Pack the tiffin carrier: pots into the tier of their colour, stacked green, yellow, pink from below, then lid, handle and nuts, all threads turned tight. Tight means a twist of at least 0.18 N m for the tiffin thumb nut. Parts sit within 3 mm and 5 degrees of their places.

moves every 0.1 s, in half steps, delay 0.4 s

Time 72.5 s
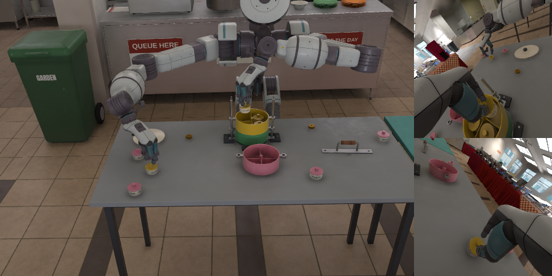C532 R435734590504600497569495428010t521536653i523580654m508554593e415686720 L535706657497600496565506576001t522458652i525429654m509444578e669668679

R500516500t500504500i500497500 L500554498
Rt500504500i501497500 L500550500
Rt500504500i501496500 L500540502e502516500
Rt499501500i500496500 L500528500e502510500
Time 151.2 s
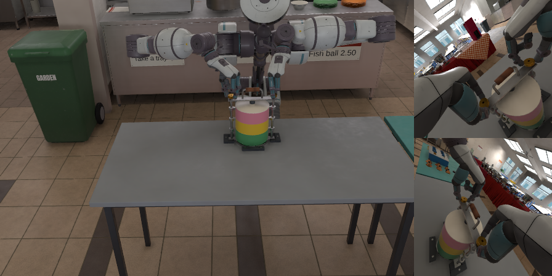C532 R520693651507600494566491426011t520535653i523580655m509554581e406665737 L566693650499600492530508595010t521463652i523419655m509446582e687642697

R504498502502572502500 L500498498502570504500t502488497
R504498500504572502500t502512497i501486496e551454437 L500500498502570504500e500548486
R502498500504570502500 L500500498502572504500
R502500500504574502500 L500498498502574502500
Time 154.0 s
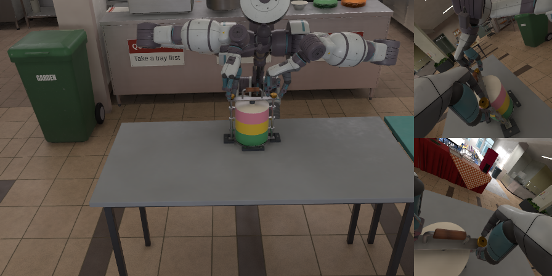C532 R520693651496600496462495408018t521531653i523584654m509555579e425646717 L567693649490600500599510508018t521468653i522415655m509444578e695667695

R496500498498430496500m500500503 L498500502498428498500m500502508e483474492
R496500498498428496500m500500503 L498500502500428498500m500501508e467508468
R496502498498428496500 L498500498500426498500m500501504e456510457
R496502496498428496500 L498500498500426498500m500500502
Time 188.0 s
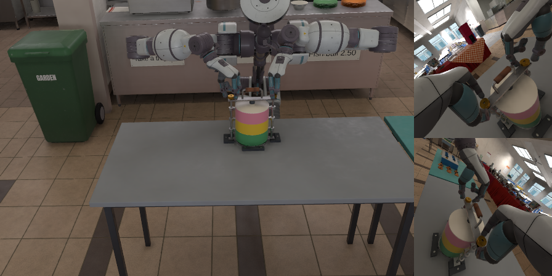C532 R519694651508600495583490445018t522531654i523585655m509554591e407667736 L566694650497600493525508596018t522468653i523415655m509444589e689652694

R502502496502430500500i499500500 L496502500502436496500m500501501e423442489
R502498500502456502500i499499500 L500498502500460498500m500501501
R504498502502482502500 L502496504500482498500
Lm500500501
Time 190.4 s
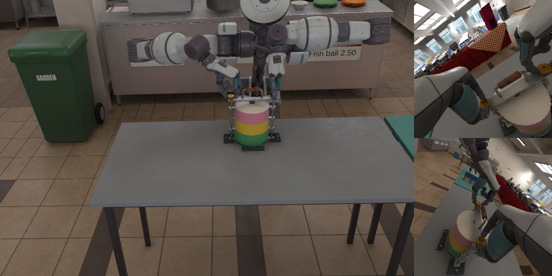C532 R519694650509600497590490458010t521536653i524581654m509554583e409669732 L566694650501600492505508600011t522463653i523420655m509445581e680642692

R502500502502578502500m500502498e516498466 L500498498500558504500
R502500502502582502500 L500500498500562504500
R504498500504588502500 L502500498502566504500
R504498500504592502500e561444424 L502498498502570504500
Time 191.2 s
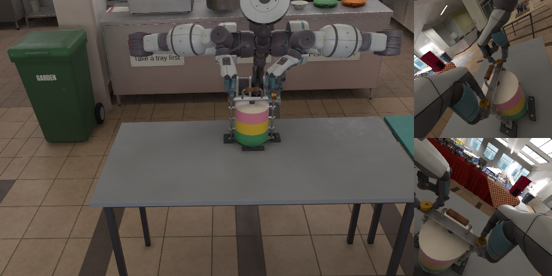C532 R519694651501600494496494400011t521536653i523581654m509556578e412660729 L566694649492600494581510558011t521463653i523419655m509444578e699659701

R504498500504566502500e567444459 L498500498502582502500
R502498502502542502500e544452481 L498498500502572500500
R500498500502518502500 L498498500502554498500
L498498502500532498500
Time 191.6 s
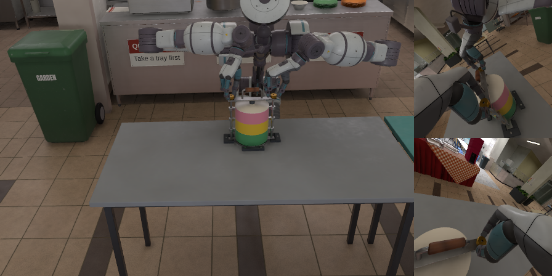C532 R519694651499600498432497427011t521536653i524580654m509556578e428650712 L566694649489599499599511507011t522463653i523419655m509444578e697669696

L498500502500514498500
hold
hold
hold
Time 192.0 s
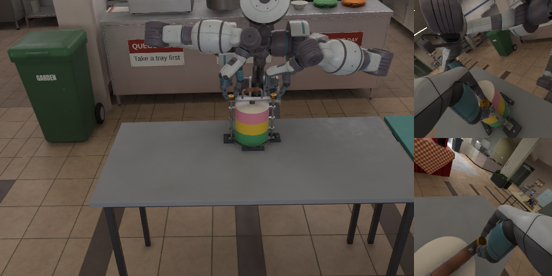C532 R519694650497600499416497446011t521536653i523580654m509556578e437641707 L566694649489599505591512461011t522463653i523419655m509444578e685676687

hold
Rt504515496
R502496502
hold
hold
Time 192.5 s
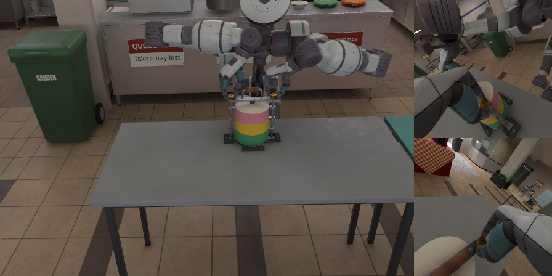C532 R519694650497600499416497446012t521536653i524580654m509556578e437641706 L566694649490599505590511458011t522463653i523419655m509444578e683676685

R502498500500498500500t501511498i501490498 L500498502
R502498500500494500500t500503499i500497499
R500498500500490500500t500499500i500501500
R500498502500484500500
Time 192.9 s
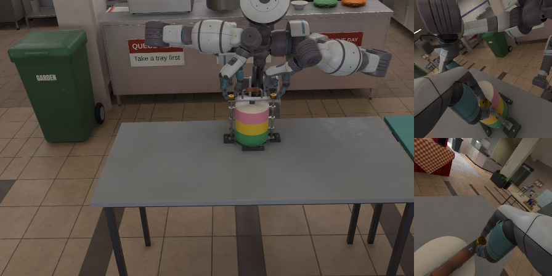C532 R519694651497600499416497446012t522536653i523580654m509556578e437641706 L566694649490599505590511458011t522463653i523419655m509444578e683676685

R500498502500466500500t500499500
R500500500498444500500t500499500i500501500e453514541
R498500502496424500500t500498500
R498498504496412500500
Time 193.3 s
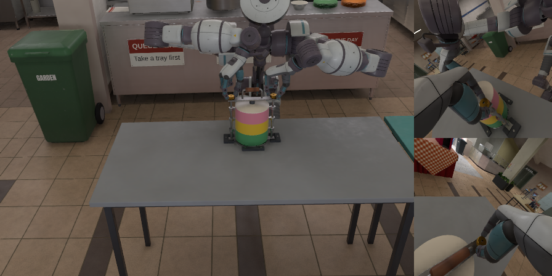C532 R519693651497600499419497442014t522535653i523582654m509556578e436641707 L566694649490599505590511458011t522463653i523419655m509444578e683676685

R496500504494406499500e417558581
R496500502494408499500
R496498502494426497500
R498500500496448496500e462532548
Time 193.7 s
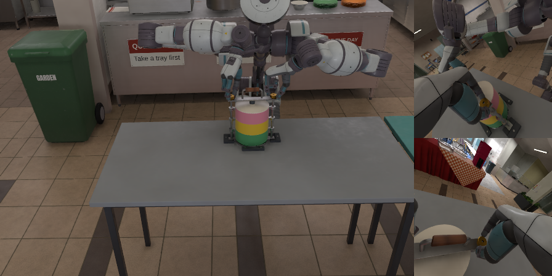C532 R520693651497600497453496412016t522533653i523583655m509556578e427645715 L566694649490599505590511458011t522463653i523419655m509444578e683676685

R500502500498472496500t500499500m500499503
Rm500499505
Ri500501500m500500507 Lt500487496
R498500500m500500507
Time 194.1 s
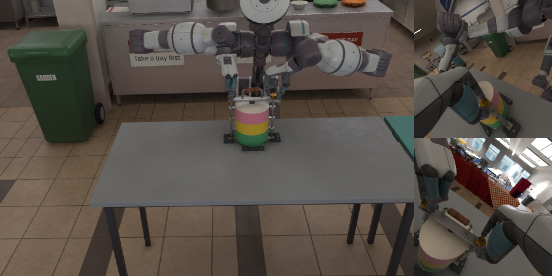C532 R519693651499600493512493401016t522533653i523584655m509556578e413656729 L566694649490599505590511458011t522463653i523419655m509444578e683676685

Rt500501500i500499500m500499510
R500500500500502500500t499504500i500496500
hold
R500500500500506500500t499504500i500496500
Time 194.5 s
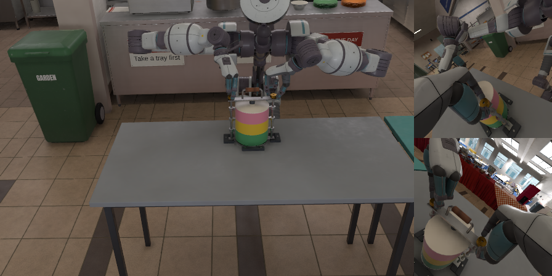C532 R520694651501600492519492402017t522532653i523584655m509555584e410658733 L566694649490599505590511458011t522463653i523419655m509444578e683676685

R500500502500510500500t500502499
R500500502502512500500t501508498i501492498m500500497
R500500500502518500500t502513497i502486496m500499496
R502500500502532502500t502513496i503485495m500499496
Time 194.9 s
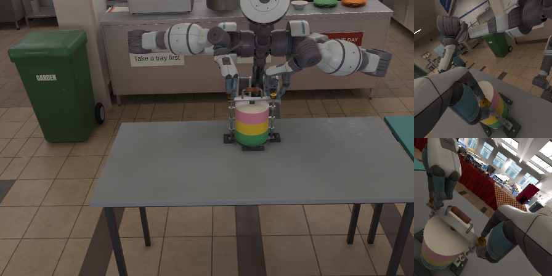C532 R519694651501600492518492402013t521535653i523582655m509554593e410658732 L566694649490599505590511458011t522463652i523420655m509444578e683676685

R502500500502546502500t502515496i503484495m500500496
R502500500504562500500i502485496m500500496e548456449
R502498500504574500500m500500496
R504498500504580500500m500500496e572450432
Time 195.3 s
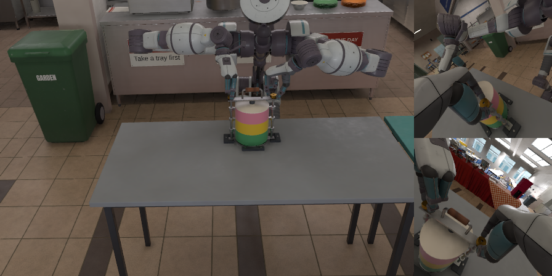C532 R519694651501600493505493400010t521536653i523580654m509554590e412657730 L566694649490599505590511458011t522463652i523420655m509444578e683676685

R504500500504578500500
R502498500504564502500m500500496
R502498500502544502500e544478465
R502500500502522502500
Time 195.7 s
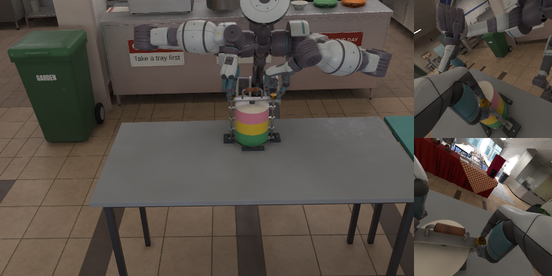C532 R519694651498600496458496409010t521536652i524580654m509553585e421649720 L566694649490599505590511458011t522463652i523420655m509444578e683676685

R500500502502508500500t504515496m500501498
hold
hold
Rm500501499
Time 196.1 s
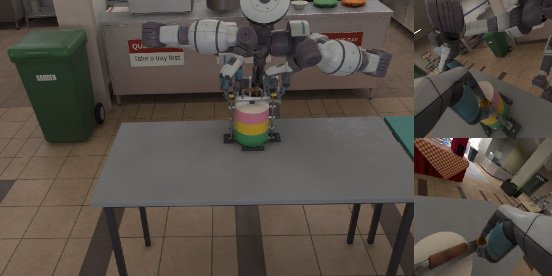C532 R519693650497600498425497434010t520536652i523580654m509554581e433643710 L566694649490599505590511458011t522463652i523420655m509444578e683676685

hold
hold
R502500500
hold
hold
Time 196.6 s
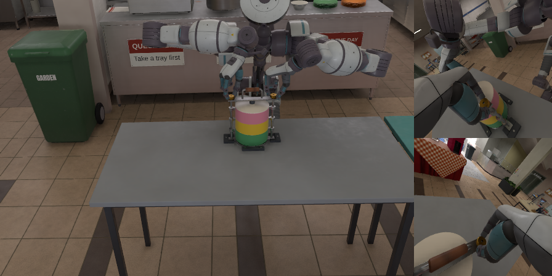C532 R519694651497600499424497435011t521536653i523580654m509555578e434642709 L566694649490599505590511458011t522464652i523420655m509444578e683676685

R500498502500498500500t502511497i501489497 L502496500500498500500t500490498i502512497
R500496502500494500500t501504499i501496499 L502496498500496500500t500497499i501504499
R502494502500490500500t500499500i500501500 L502494500500492500500t500501500i500499500
R502494500500484500500 L504492500500484502500
R500494500498466500500t500499500 L504492500500466502500t500501500e535480526
R500496502498446502500t500499500i500501500 L504496502500446500500t500501500i500499500
R498496504496430502500t500498500i500502500e437532557 L502496504500430500500t500502500i499498500
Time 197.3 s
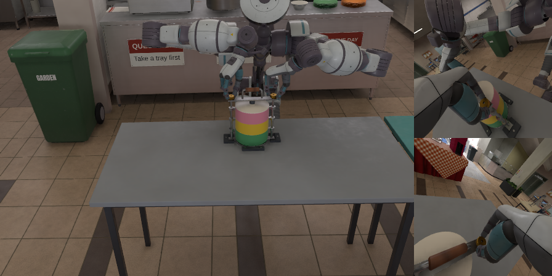C532 R519693651497600499426497432012t521536653i523581655m509555578e433642709 L566694649490599505591511460012t522464653i523419655m509444578e684676686

R496496502496420500500 L500498504500422500500
R496496502496418500500t500498500m500499505e430550573 L500498504498420500500t500502500m500501505e547448545
R496498502496420498500t500498500i499501500m500500507 L498496504498424500500t500502501i500499500m500501507
R496496500494424495500m500501509 L500496504498426500500m500500507
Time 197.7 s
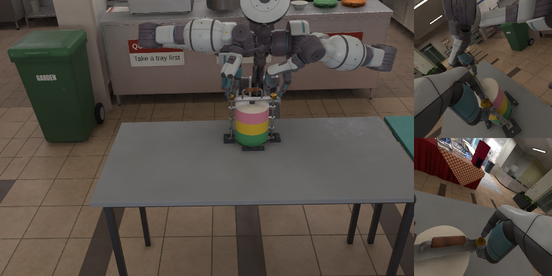C532 R520692651496600497451496413014t521535653i523582655m509555578e428645714 L566692649490599502599511490014t521465653i523417655m509444578e690672691

R496496498496424496500m500500504e455544557 L500498502498426500500m500503506
R496498500498424496500t500499501i500501500m500500503 L498500502500426498500t500501500m500502505e482462496
R496498500498424496500m500500503 L498498502500426498500m500501504e465486474
R494496495498436496500 L496498500500418498500m500500503
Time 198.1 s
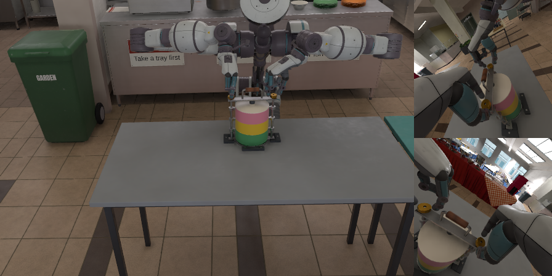C532 R520691651499600494508494401017t521532653i523584655m509555584e414654728 L566692649491600496589510546017t521468653i523415655m509445584e699662700

R496492496498456496500m500500503 L496498500500410496500m500499502
R498494500500474496500 L496496502502404496500m500499502
R498496500m500500502 L496496502504398496500e390430454
R500500500500498498500m500500502 L498494500502412496500m500499502
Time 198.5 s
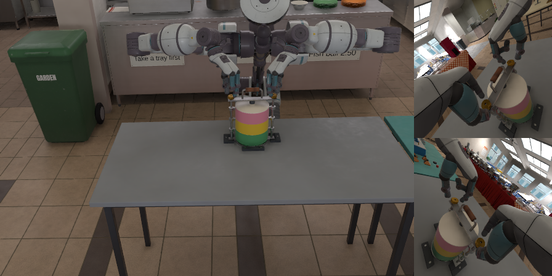C532 R519691651504600493560492420018t521531653i523585655m509555589e407662737 L566691650495600493551509586018t521469653i523415655m509447590e696655699

L498492500500440496500
L500496502500468496500
R502498500 L502498502500486496500
L500500500
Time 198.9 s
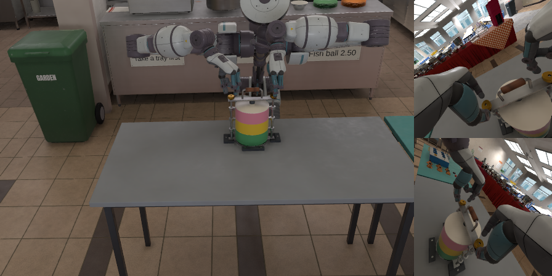C532 R519689651507600494572490431018t521531654i523585655m509555592e407665737 L566690650499600495483505598018t521469653i523415655m509446592e679644691

hold
hold
hold
hold
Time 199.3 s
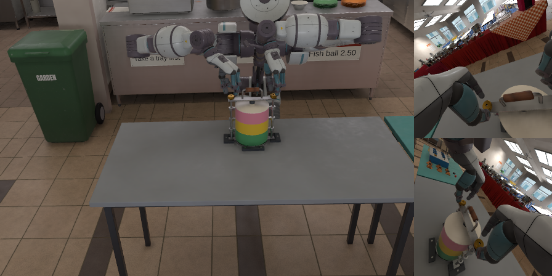C532 R519689651508600494572490431018t521531654i523585655m509555593e406665737 L566689650502600495462505592018t521469653i523415655m509446593e669639687

Lt500505501i500494501m500500505
Lt500518502i502481502m498493527
Lt500533501i505469501m498466552
Lt500537498i507468499m501438552
Lt500527496i507477497m504440531
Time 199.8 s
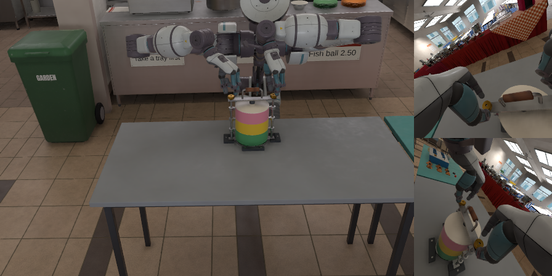C532 R519689651508600494572490431018t521531654i523585655m509555593e406665737 L566689650503600495462505592019t521469653i523414655m509446593e668639687

Li506487497m501462508
Lm500479500
hold
hold
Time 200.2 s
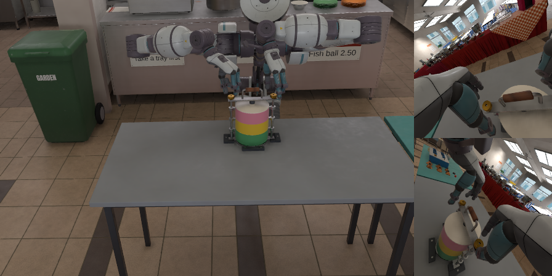C532 R519689651508600494572490431018t521531654i523585655m509555593e406665737 L566689650503600495462505592095t521506654i529379656m508401652e668639687

hold
Rt500495501i500507502m499500505
Rt500482502i500519502m498506527
Rt500468501i503532501m497534552
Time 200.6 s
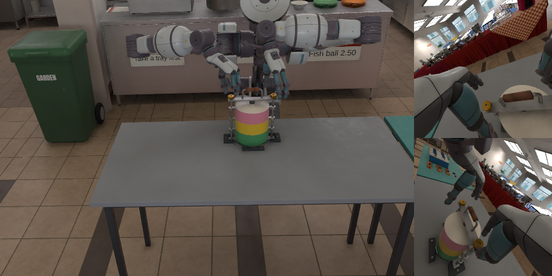C532 R519689651508600494572490431018t521531654i523585655m509555593e406665737 L566689650503600495462505592119t521514652i534370654m509370655e668639687

Rt501467499i506533498m500562552
Rt501473496i508523497m502561531
Ri508512497m502542508
Rt500493498m502520500
hold
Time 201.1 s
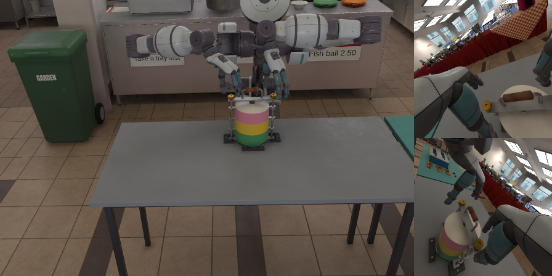C532 R519689651508600494572490431050t521513656i524606657m507562624e406665737 L566689650503600495462505592119t521514652i534370654m509370654e668639687

hold
R502502500t500507501i500499500m500497500 L500502500t500492502i500505501m500502500
R502504500t500510501i500495500m500493500 L498504498t500489502i500508501m500506500
R502504500t500512501i500493500m500490500 L498504498t500487501i500510500m500509500
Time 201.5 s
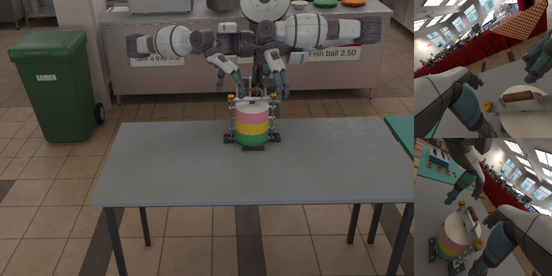C532 R519689651508600494572490431119t522487652i533627654m509627654e406665737 L566689650503600495462505592119t521514652i534370654m509370654e668639687

R500504500t500511500i501494498m500489500 Lt500488500i500510500m500510500
R500504500t500510500i501496498m500489500 L500504500t500490500i500510500m500510500
R500504500t500510500i500496499m500489500 Lt500490500i500510500m500511500
R500504500t500511500i500493500m500489500 L500504500t500490500i500511500m500511500
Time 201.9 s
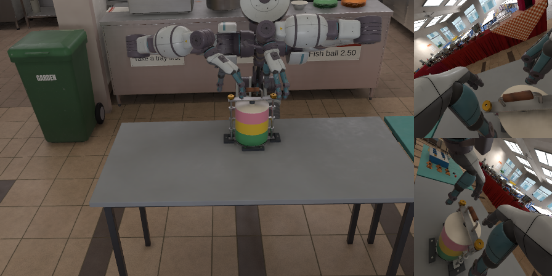C532 R520690651508600494572490431111t522493653i533622656m509626654e406665737 L566690650503600495462505592113t521507653i534376655m509372654e668639687

R500504500t500511500i500490500m500489500 Lt500489500i500511500m500511500
Rt500511500i500489500m500489500 L500504500t500490500i500511500m500511500
R500504500t500510500i500490500m500489500 L500504500t500491500i500510500m500511500
Rt500509500i500490500m500489500 L500504500t500492500i500510500m500511500
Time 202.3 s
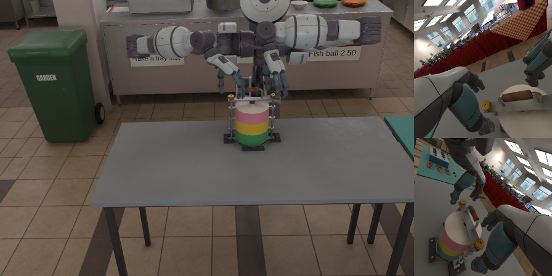C532 R520691651508600494572490431087t522506653i534615655m509612654e406665737 L566690650503600495462505592085t521493653i534389655m509386654e668639686

R500504500t500508500i500489500m500489500 Lt500492500i500511500m500511500
Rt500508500i500489500m500490500 L500504500t500491500i500510500m500511500
R500504500t500507500i500489500m500495500 Lt500492500i500505500m500505500
R500504500t500502500i500495500m500497500 L500504500t500497500i500503500m500505500
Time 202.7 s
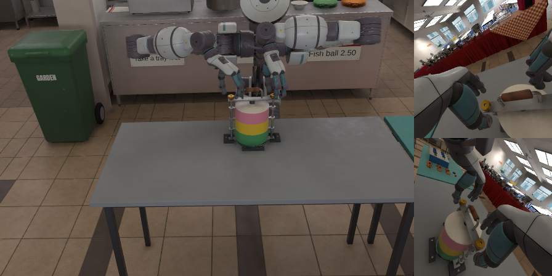C532 R520691651508600494572490431060t522519653i534602655m509598654e406666737 L566691650503600495462505592059t521481653i534403655m509400654e668640686

Rt500503500i500496500 L500504500t500501500i500501500m500501500
R500502500t500503499m500497499 Lt501496499i500504499m500503499e502496502
R500504500t500501500m500499500 L500502500t500499500i500501500m500501500
Rt500502500i500498500 L500502500t500496500i500501500m500501500
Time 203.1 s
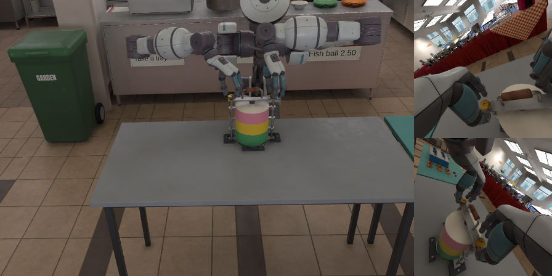C532 R520692651508600494572490431037t522529653i534588655m509586654e406666737 L566692650503600495462505592036t521470653i534415655m509413654e668640686

R500502500t500506499i500496499m500498500 L500504500t500493498i500503499m500503499
R500504500t499500500i500500499m500500501 L500504500t500501500i500499500m500501500
R500504500t500498500i500501500m500501500 L500504500t500502500
R500504500 L500504500t500503501
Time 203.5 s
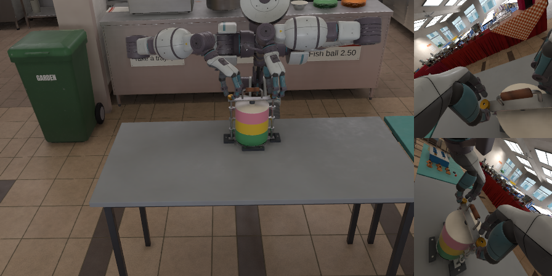C532 R520693651508600494572490431031t522532653i534584655m509583654e406666737 L566693650503600495462505592031t522468653i534418654m509415654e668640686

hold
L500502500
R500500500
hold
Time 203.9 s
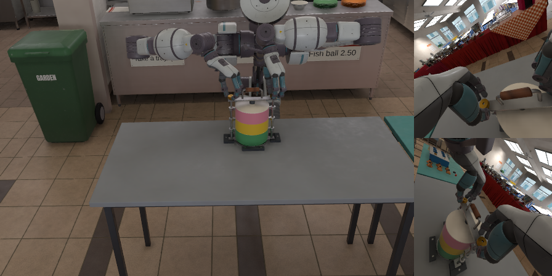C532 R520693651508600494572490431029t521533653i534583654m509583655e406667738 L566693650503600495462505592030t521467653i534417654m509417654e668640686

hold
Rt500503500i500497500m500497500 Lt500495500i500503500m500503500
Rt500506500i500493500m500494500 L500500500500502500500t500494500i500506500m500506500
R500500500500502500500t500509500i500490500m500491500 Lt500494500i500509500m500509500
R500500500500504500500t500505500i500495500m500496500 L500500500500502500500t500500499i500504500m500504500
R500500500500504500500t500505499i499497499m500498499 L500500500500504500500t500492498m500502499
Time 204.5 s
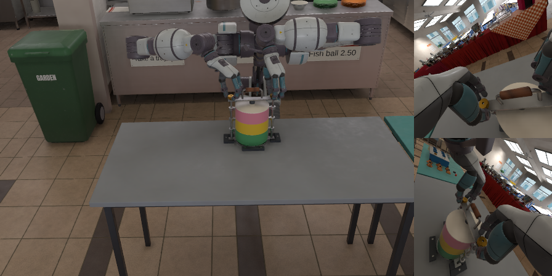C532 R520694651508600494572490431031t521532653i534584655m509584654e406667738 L566694650503600495462505592032t521468653i534416654m509416654e668640686

R500502500500504500500t502519494i498491497m499492496 L500500500500504500500t502477493i498508497m500507496
R500500500500506500500t504532487i497485494m499486493 L500500500500506500500t504465487i498515494m499514493
R500500500500508500500t505536485i497482493m499484492 L500500500500510500500t504462485i497518494m499516493
R502500498500514502500t505536486i497480493m499482493 L500498500500514500500i497517494
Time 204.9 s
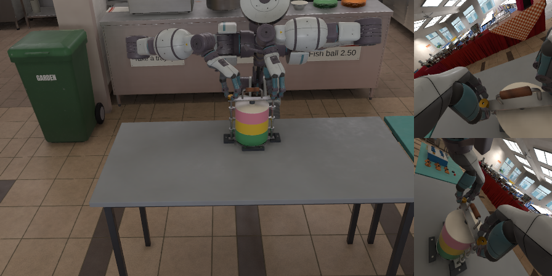C532 R520694651508600494570490430022t521536654i534578655m509579655e406667738 L566694650503600495464505593024t521466654i534422655m509422655e669641686

R502498498500518502500t504535486e500486502 L500498498498518500500i497517494m500516493
R502498498500524500500 L502498498498526500500
R500500500500532500500i497482493 L502498500498534502500e540512519
R500500500502534500500t505534487m499484493 L502498500498538502500
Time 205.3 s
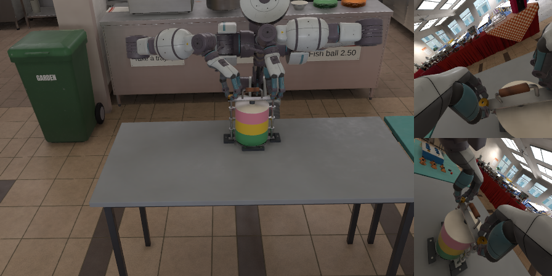C532 R519694651507600493567490426019t521539652i533578655m509578654e406666738 L566694650502600495469505595019t522462653i534422654m508423654e670641687

R500500498502534502500t505533487i498483494m499485493 L502498500498540502500
R500500498500536502500 L500498498498540500500
R500500500500536502500t505532488i497484494 L500498498498540502500t502465486e542522521
R500500500502534500500 L500498500500540502500
